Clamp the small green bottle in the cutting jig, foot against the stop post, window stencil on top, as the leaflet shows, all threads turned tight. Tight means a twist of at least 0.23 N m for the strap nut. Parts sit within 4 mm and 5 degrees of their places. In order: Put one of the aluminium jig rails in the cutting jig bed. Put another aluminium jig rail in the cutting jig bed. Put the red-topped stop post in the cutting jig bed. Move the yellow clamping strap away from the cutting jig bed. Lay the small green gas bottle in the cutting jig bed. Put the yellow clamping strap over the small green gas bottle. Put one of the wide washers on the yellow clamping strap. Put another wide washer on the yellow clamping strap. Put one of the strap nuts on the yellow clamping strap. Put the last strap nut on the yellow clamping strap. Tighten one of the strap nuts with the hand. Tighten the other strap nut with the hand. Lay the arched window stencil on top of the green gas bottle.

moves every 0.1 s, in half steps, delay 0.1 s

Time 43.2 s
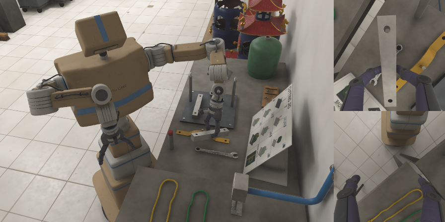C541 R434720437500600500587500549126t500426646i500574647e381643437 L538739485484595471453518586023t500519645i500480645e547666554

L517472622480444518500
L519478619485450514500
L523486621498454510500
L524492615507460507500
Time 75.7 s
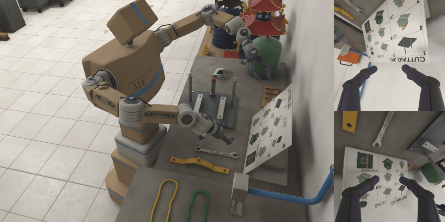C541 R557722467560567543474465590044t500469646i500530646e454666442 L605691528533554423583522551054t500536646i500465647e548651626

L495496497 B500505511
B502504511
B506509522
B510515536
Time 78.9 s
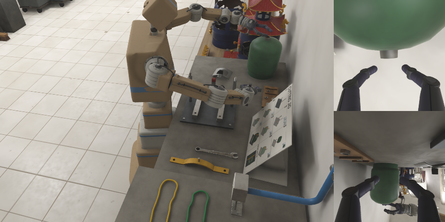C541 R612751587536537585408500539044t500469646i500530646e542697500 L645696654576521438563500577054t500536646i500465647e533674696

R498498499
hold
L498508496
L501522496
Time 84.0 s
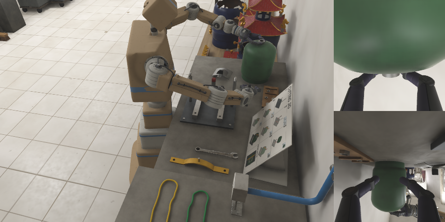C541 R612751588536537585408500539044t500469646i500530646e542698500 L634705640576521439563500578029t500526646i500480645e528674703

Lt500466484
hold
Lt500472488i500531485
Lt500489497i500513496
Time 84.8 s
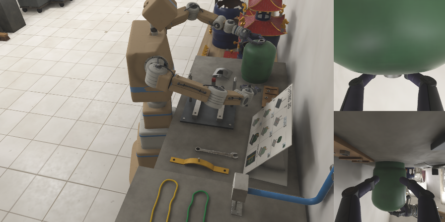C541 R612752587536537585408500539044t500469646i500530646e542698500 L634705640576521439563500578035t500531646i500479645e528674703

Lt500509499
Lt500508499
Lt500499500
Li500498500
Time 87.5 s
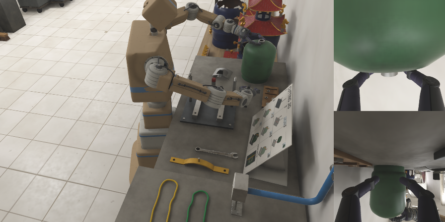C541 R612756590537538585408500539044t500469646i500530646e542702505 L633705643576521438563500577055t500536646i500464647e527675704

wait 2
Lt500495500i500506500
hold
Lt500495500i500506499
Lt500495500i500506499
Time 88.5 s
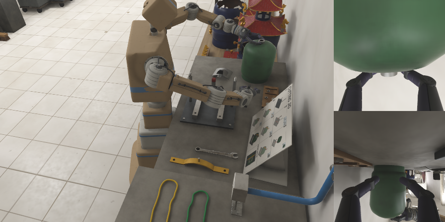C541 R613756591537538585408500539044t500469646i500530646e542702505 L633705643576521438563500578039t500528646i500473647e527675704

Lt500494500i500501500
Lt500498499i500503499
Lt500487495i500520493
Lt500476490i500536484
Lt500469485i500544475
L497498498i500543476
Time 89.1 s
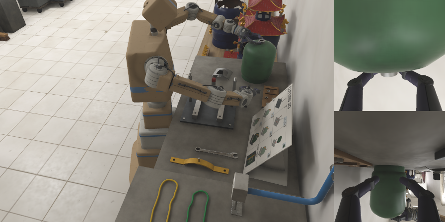C541 R613756591537538585408500539044t500469646i500530646e542702505 L633705643576521438563500578030t500523646i500476646e527675704

Li500543476
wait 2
L490494486510500497500
L485490472517500493500
L479486456521502491500
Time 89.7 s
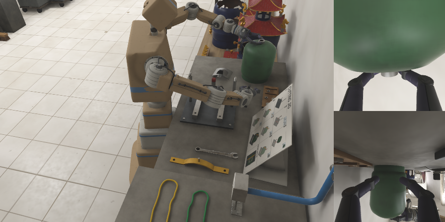C541 R613756591537538585408500539044t500469646i500530646e542702505 L633705642577522440562496578030t500524646i500478646e527674704

L473484442521504491500t500467485i500540478
L468484431524504490500i500538480
L464486423528502488500
L460492414532502486500e520464465
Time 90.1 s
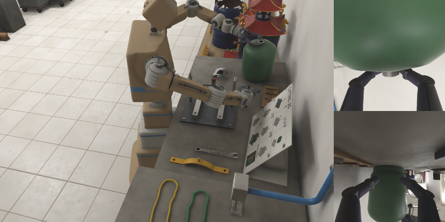C541 R613756591537538585408500539044t500469646i500530646e542702505 L629702633578526443561481577030t500526646i500480645e528669703

L459496402534504487500
L460506401536504486500
L458512400539502486500
L455522400540502484500
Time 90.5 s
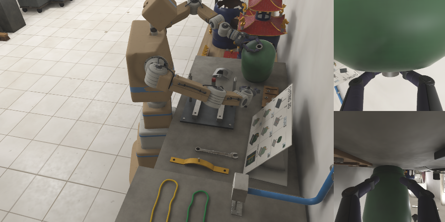C541 R613756590537538585408500539044t500469646i500530646e542702505 L622702615581530450558457569030t500526646i500479645e532662695

L457528404540502484500
L461532409539502486500e533484401
L464536419535500488500e527490399
L471534433530500489500
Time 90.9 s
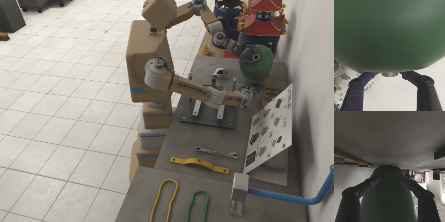C541 R613756590537538585408500539044t500469646i500530646e542702505 L614708596584534459553433552030t500524646i500478646e538657678

L475528448524500490500i500541478
L486514475513500492500
Lt500470486i500544476
hold
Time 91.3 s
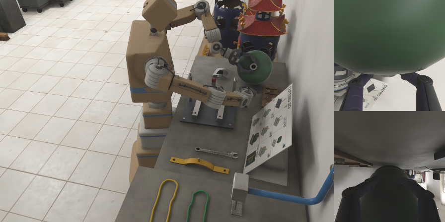C541 R613756590537537585408500539044t500469646i500530646e542702505 L609714587587534463548422541030t500521645i500474647e541658663

Lt500473487i500546474
hold
L500494503499500502500
R498498503
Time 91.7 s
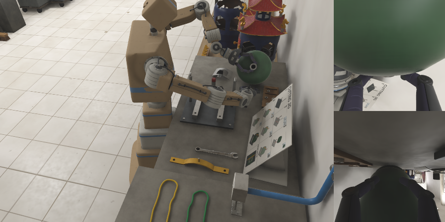C541 R613756590537537585408500539044t500469646i500530646e542702505 L609714587587534463548423542030t500520644i500474648e541658663

L501492506
hold
Lt500474488
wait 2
R503496527500498500500
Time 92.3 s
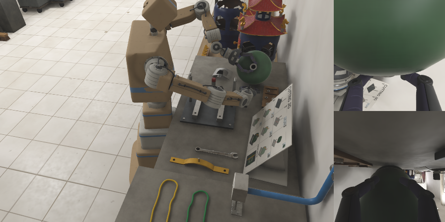C541 R613756590537537585408500539044t500469646i500530646e542702506 L609714587586534463548423541030t500520644i500474648e541658663

R510496551500496500500
R511496554
R508494537
R504490522501500498500 L499494502
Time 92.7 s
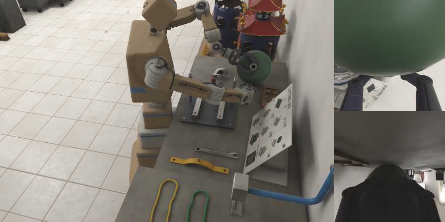C541 R615756598535537586407500537044t500469646i500530646e542703515 L609714587587534463548423541030t500520644i500474648e541658663

R501484513504500498500 L497496498
R500474510508500496500 L494494491500500500500
R501466513509500494500 L490490486503500500500
R499458512513500492500i500498501 L487484481507500497500t500474488i500547472
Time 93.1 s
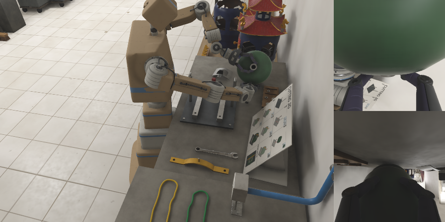C541 R616756600535536586407500538045t500470646i500531646e542705519 L610714587587534464548422541030t500520645i500474647e542659662

R498450510519500491500 L482480473508502496500
R495440511522500489500i500498500 L478476465512502494500
R494440508522500489500i500498500 L478476462515502493500
R496438509522498486500 L479474463515502493500
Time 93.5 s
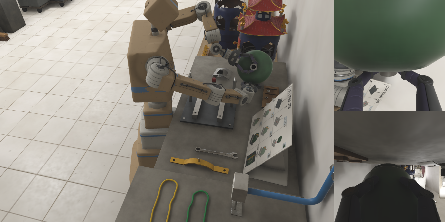C541 R616754600537528589408499538045t500469646i500531647e541707516 L609713584588535467545418535030t500521645i500475647e542658657

R499438509521498488500t500501499i500498499 L481474467513502495500
R498440510518498488500 L484476474511500495500
R499444509515500489500 L483478479508500496500
R498452510t500501500i500497500
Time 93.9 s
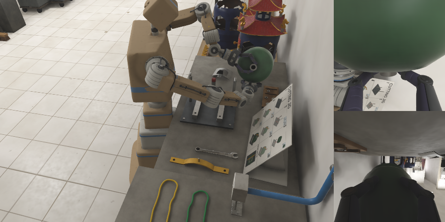C541 R616748600537517591408499538046t500468646i500531647e540709515 L607710579589534471542413525030t500521645i500475647e541656649

Rt500504500i500492499
R498464510506498495500t500509499i500486497
R498464510t500513497i500482495
Rt500511498i500483496
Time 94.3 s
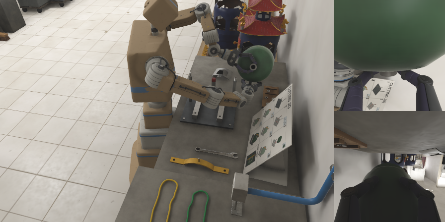C541 R616747600538514591408499538045t500469646i500530647e540710515 L606709578590534472540412524030t500521645i500475647e540656647

R498458510t500509498i500486497 L491486491
R506432509505502493500t500508498i500487497 L499462492497504500500
R518404510t500507499i500488498 L507434493497506500500e490464515
R524386512505502493500i500489498 L512416494e487458515
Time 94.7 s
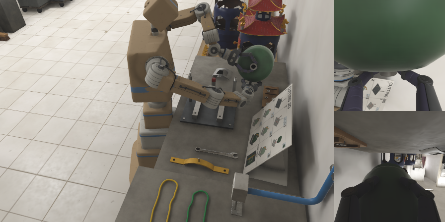C541 R617745600538514591408499539045t500469646i500530646e540708514 L607707578590534472541412523030t500521645i500475647e540655648

R521378512505502493500t500506499 L512416496497504500500e487462515
R520378514i500490498 L512414501497504500500e486464517
R519378518i500491498 L509414501
R511382522507502493500t500505499i500492498 L503416510497504500500
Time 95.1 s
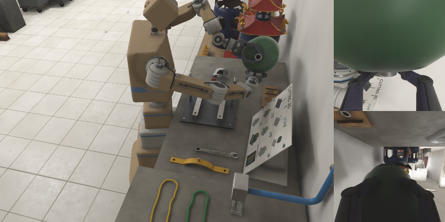C541 R622729600540515590409499541045t500469646i500530647e544698510 L611691579589534470541412523030t500522645i500475647e537646651

R503382527i500493498e512446514 L495416514497506500500
R494382533506506492500i500493499e511444508 L483416520497508500500
R482388539506508492500 L469424527497512500500
R469392544507514493500i500491498 L453426535497516500500
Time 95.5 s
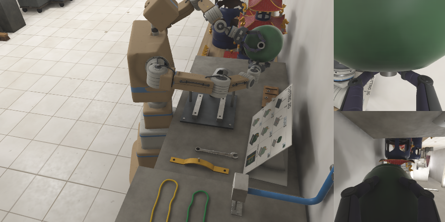C541 R624714604543515589410499543045t500469646i500530646e546688509 L612676583588534467542412521030t500521645i500475647e533639657

R458404546507518493500t500506499 L439438538497522500500
R447418541506522492500 L426452536499524502500
R444432531506522492500 L423466529499526502500e470494584
R460444518506514495500 L444478514499518502500
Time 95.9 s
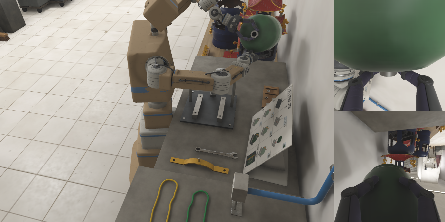C541 R616703612554515583416499555045t500468646i500530646e546682507 L603665592583534456544412516030t500522645i500475647e527634675

hold
R502460501t500507499i500490498 L491494489499504502500
R503462500507500493500
hold
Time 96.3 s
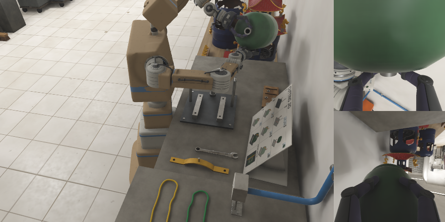C541 R612701613559515579420499560045t500469646i500530646e546681506 L597663595580534451545412513030t500522645i500475647e524633682

hold
hold
B494497501
B484490504
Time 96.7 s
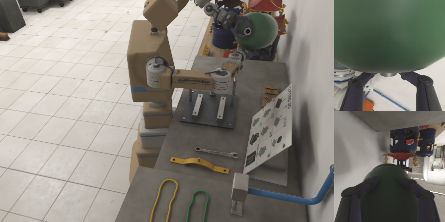C541 R611701614559515579420499560045t500469646i500530646e546681506 L596663595580534450545412513030t500522645i500475647e524633682

B473483506
B462477508
Rt500505499i500492499 Lt500473489i500546472 B453472510
B449468511
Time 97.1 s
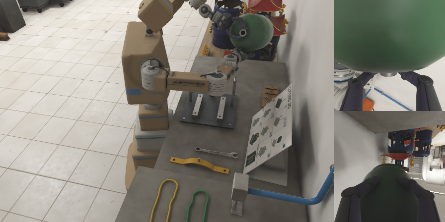C541 R602701609558515580419499559045t500469646i500530646e537681500 L587663590581534452545412514030t500522645i500475647e512633676

B446466512
B445466512
Ri500493499 B446467511
Rt500504499 B451470510
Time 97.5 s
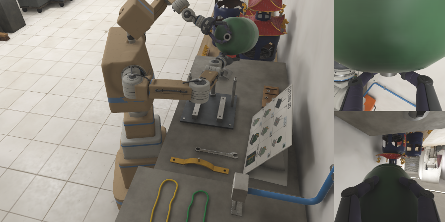C541 R578701599555515582417499556045t500469646i500530647e518681489 L564663580582534455544412515030t500522645i500475647e488633663

Ri500494499 B459475509
B467479507
B479486504
Rt500505499i500493499 B490493502
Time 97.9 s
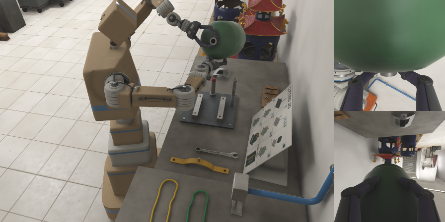C541 R560701590553515584415499553045t500469646i500530647e503681479 L546663570584534457544412516030t500522645i500475647e468633652

B494494502
Ri500492498 B491486504
B483475507
B476465509
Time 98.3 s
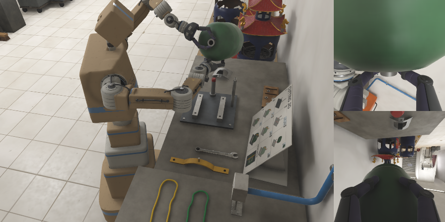C541 R558702589552516584415499553045t500468646i500530647e500681475 L544664569584534457544412517030t500522645i500476647e464633648

Rt500506499 B471457511
Rt500507499i500491498 B469453512
Ri500490498 B467451513
B468454512
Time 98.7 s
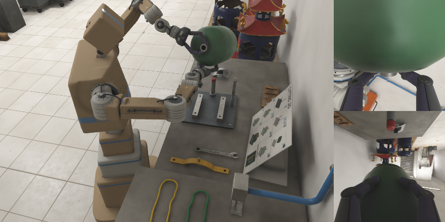C541 R545700573550515586414499550045t500468646i500530646e493681459 L532663552585533460543411518030t500522645i500476647e451633631

B472459511
B477466509
B483475507
B490486503
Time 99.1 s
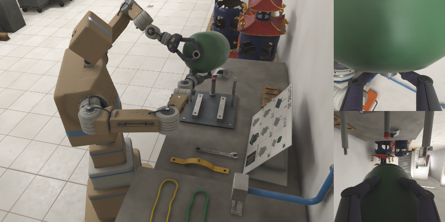C541 R535701559547515587412499547045t500468646i500530646e486681444 L523663538587533463543412519030t500522645i500476647e439633614

hold
Ri500491498
hold
hold
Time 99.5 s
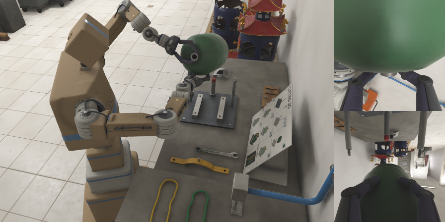C541 R533701556546515587412499547045t500468646i500530646e485681441 L521663535587534463543412520030t500522645i500476647e436634611

hold
hold
hold
hold
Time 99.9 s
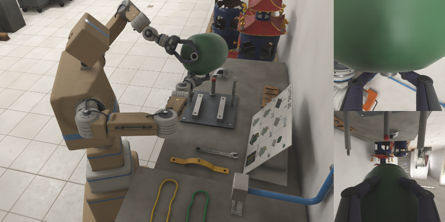C541 R533701556546515587412499547045t500468646i500530646e485681440 L521663535587533463542412520030t500522645i500476647e436633611

R496472499502500497500 L492498494500502500500
R495462497506500495500 L489500485499502502500
R498470482509500491500 L488512465
R504482463 L490524444
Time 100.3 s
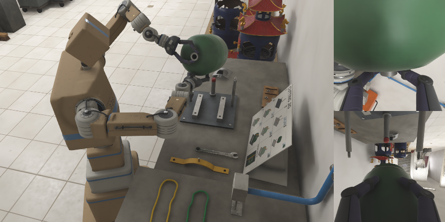C541 R532703556546517587412499547045t500469646i500530646e485681440 L521664536587533464542412520030t500522645i500476647e436634611

R507506449507498493500 L498542437500500500500
R513512450507496493500t500505499i500492499 L506546439
R516514460507494493500 L510552441499496502500
R514516466506492495500i500493499 L513552450499494502500
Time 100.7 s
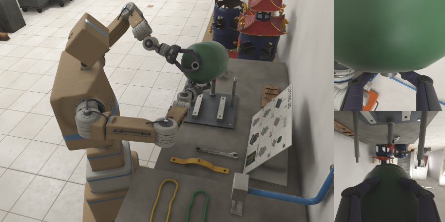C541 R534710546546515588411500546045t500469646i500530646e484686432 L522672526587533464542411520030t500522646i500476647e443636602

R517518473507490493500 L512556455499494502500
R517522480507488493500t500504499i500494499 L513558460499492502500e533534443
R515526489507488493500 L515562472499490502500e530536447
R515526496507488493500i500495499 L515562479497488500500
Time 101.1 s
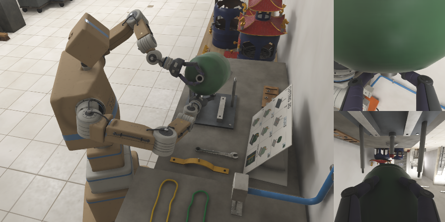C541 R537722539539515591408499540045t500469646i500530647e482693429 L527685518589533470540411523030t500522646i500476647e450641590

R515524506507486493500i500494499 L516560487497488500500
R515520513507488493500 L515558493499490502500
R513516519506488492500t500505499i500493498 L514554498499490502500
R511514520505488493500 L512552501498490503500
